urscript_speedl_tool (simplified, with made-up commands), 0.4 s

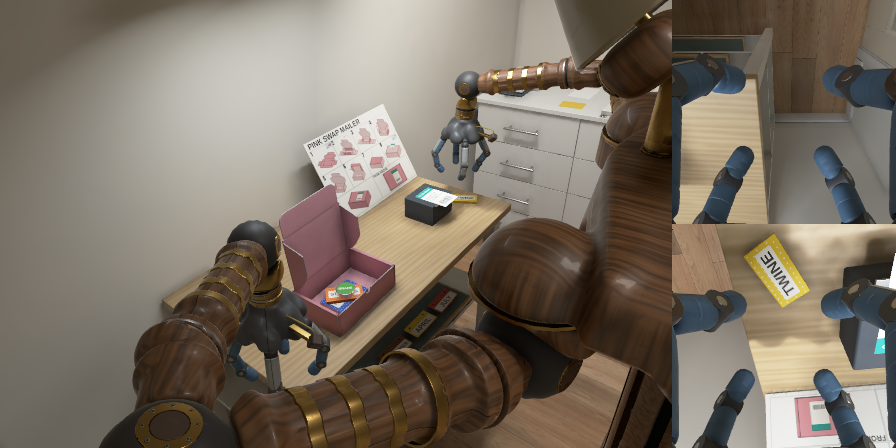R 340 762 1473, -6 100 4, -100 -6 6, 90, tips 0 -55 179, 55 0 179, 0 55 179, -55 0 179. L -167 704 610, 0 100 0, 5 0 -100, 93, tips 0 56 179, 56 0 179, 0 -56 179, -56 0 179. Base. Camera 1683, -5 54 84, 100 10 0

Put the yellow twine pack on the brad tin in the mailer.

right: speedl(in_tool([0.073, -0.076, -0.009, 0.15, 0.07, 0.51]), a=5)
right: rq_move(137)
right: set_thumb([0.000, 0.000, 0.000])
right: set_index([0.000, 0.000, 0.000])
right: set_middle([0.000, 0.000, 0.000])
right: set_ring([0.000, 0.000, 0.000])
left: speedl(in_tool([0.000, 0.000, 0.000, 0.00, 0.00, 0.00]), a=5)
left: rq_move(134)
left: set_thumb([0.000, 0.000, 0.000])
left: set_index([0.000, 0.000, 0.000])
left: set_middle([0.000, 0.000, 0.000])
left: set_ring([0.000, 0.000, 0.000])
set_base([0.000, 0.000, 0.000])
